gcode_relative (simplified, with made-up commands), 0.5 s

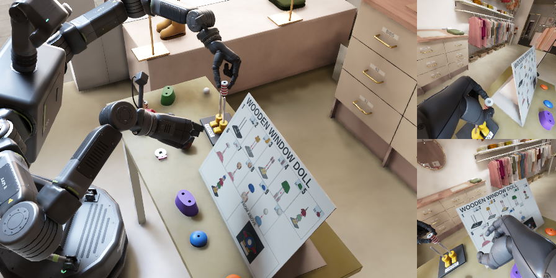R 571 -130 238, 29 71 -65, 93 -37 0, 24, tips 15 20 124, 15 74 125, 6 43 74, -10 40 66, -21 39 60. L 660 98 208, -10 -68 -72, -99 14 0, 7, tips 15 -31 125, 15 -61 125, 7 -45 63, -10 -42 57, -22 -41 52. Base. Camera 647 -947 982, -2 72 -70, 100 4 1

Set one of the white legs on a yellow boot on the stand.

T1 G91 G1 X0.1 Y0.3 Z0.0 A0.0 B0.0 C0.0 S24.5
T2 G91 G1 X0.9 Y0.4 Z-8.7 A0.0 B0.0 C0.2 S0.0
